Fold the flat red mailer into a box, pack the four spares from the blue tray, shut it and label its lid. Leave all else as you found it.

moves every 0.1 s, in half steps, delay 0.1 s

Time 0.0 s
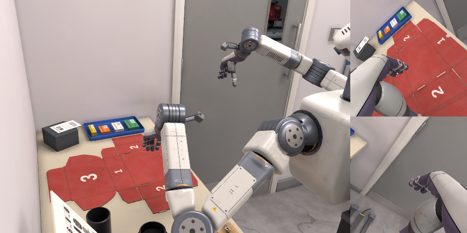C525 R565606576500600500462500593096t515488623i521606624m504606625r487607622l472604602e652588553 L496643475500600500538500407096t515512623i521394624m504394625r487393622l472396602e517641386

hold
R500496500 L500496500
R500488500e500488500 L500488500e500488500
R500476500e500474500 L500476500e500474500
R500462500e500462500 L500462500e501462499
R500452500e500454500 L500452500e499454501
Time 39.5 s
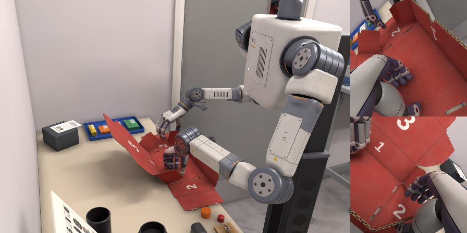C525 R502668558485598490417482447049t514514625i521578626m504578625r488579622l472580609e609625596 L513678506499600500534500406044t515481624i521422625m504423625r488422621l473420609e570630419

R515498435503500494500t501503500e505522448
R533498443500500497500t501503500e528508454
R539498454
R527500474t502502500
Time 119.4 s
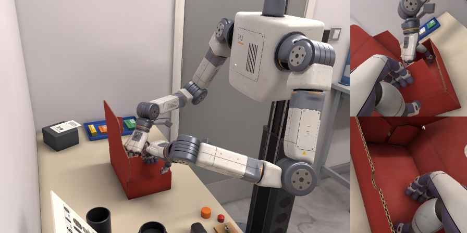C525 R474678512499600500459500409053t515513625i521581626m504581625r487581622l472583609e532629599 L493653476482594528548533419035t515479624i521430625m504428625r488427622l472426609e587631434

Rt499500500 L483550511489514494500i500497500
L489546503489508494500i500498501
L492540500489504494500
L493536501486502494500i500501500
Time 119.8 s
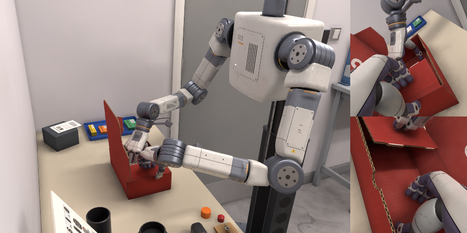C525 R474678512499600500460500409053t515513624i521581625m504581625r487581622l472583609e532629599 L491661478489597523542526413037t515479624i521426626m504427625r488427622l472426609e582631435

L493536501483502491500m500501500
L493534504478500488500i500501500m500501501
Ri500499500 L493536504472500485500
L494538506473500487500e477500514
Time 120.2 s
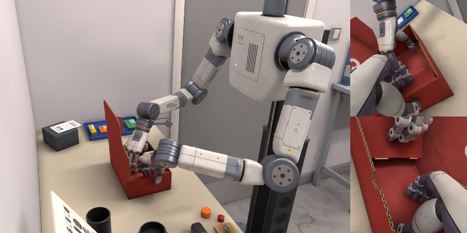C525 R474678512499600500460500409053t515513624i521581625m504581625r487581622l472583609e532629599 L490667478493599514542515410037t515479624i521427625m504427625r488427622l472426609e580630435

L496534501480500491500i500501500m500502500
Rt500499500 L497524500
Ri501499500 Lm500502500
L496504499499500499500
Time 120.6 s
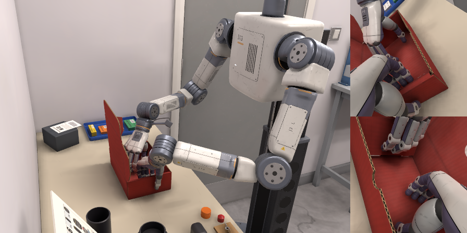C525 R474678512500600500460500409053t515513624i521581625m504581625r487581622l472583609e532630599 L490672478499600500542501409036t515479624i521428626m504428626r488427622l472426609e576630437

Rm500501501 Li501501499
hold
Rt500499501 Lt500495500i500501500r500506500l500506500
Ri500499500 L497504497503500500500i500499500
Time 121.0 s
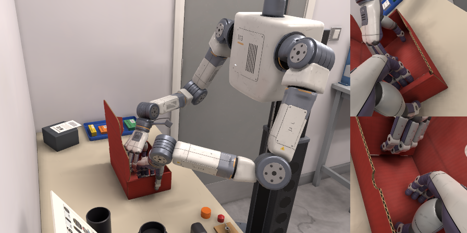C525 R473678512499600500460500409053t515513624i521581625m504581625r487581622l472583609e532630599 L490673478500600500542500409036t515479624i521428625m504428626r488427622l472426609e576630437

L499504496504500501500r500506500l500505500
R503528506 L499504496504498501500t500495499i500503500m500503499r500502499
L499504496504498501500t501484496i499509499m500506498r500505498
L499504496504500501500t503474491i499515497m500509497r500506498
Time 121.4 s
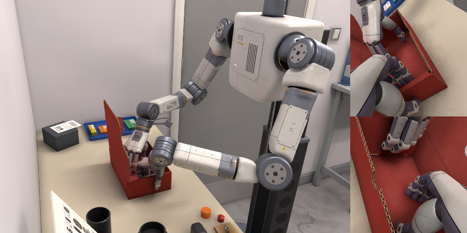C525 R473678512499600500460500409053t515513625i521581625m504581625r487581622l472583609e532630599 L490673478499600502542502409032t515475624i521428625m504429626r488431623l472432609e577630437

L499504496507500502500t503473490i499514496m500509497
L497502500507500502500t503475490i500513496m500508498r500504499l501503500
L497502500506500503500t503476491r500505499
L496502501504500501500t503476491m501508498
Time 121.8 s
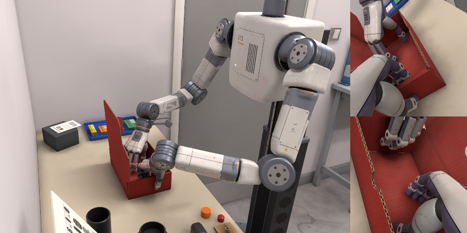C525 R473678512499600500460500408053t515512625i521580625m504580625r487581622l472583609e531630599 L491673476497600505543506410019t515468623i521435624m504434624r487434621l472433609e578630436

Ri500500501 L497502500504500501500l500501500
L497502500504500501500r501505499
L499502499506500503500
Ri500501500m499502501 L499504499507500502500
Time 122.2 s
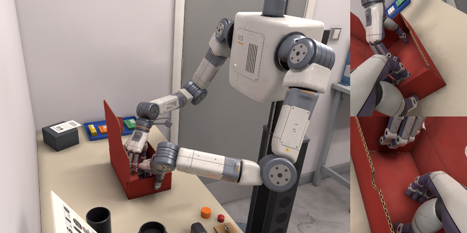C525 R473678512499600500460500408053t515512625i521580626m504580625r487581622l472583609e532630599 L491673476496600508542509410018t515468623i521435624m505434625r487435621l473435609e579631436

L499504499
Rm499503501 L500504497504498501500
Rt500500499 L500504497504498501500
Ri500501500 L499504496506500503500t502477491i499513496m500508497r500506498
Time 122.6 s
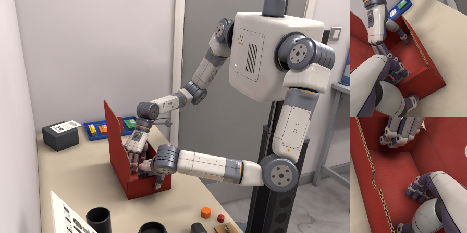C525 R474678512499600500460500408053t515513625i521580625m504580625r487581622l472583609e532630599 L491673476494599512542513410018t515467623i521435624m505434625r488434622l473435609e581631436

L499504496506500500500
Rm500503501 L500504494504500501500
Rt500500501 L500504494504498501500
L499504496t503479492m500509497r501507498l500502500
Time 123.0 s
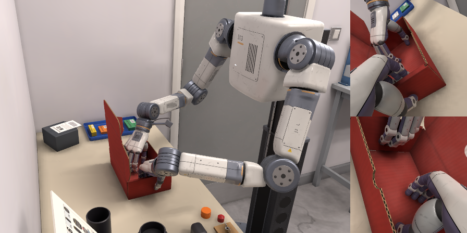C525 R474678512499600499460499408053t515512623i521581625m504581625r487581622l472583609e532630599 L491673476493599515542516411016t515465622i521435625m504434625r487435622l473435609e582631436

Lt503478492i500515495m500511496
Rt500500501
hold
Li499513496m500508497r500506498l500503500
